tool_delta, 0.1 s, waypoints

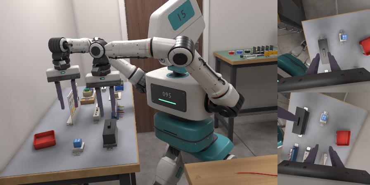R -331 377 975, 0 100 0, -98 0 -21, 46. L -157 395 904, 0 100 0, -100 0 -4, 36. Base. Camera 1415, -3 33 94, 100 8 0

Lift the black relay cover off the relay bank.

R498514509500500518500 L496506504499500500500 B500500500
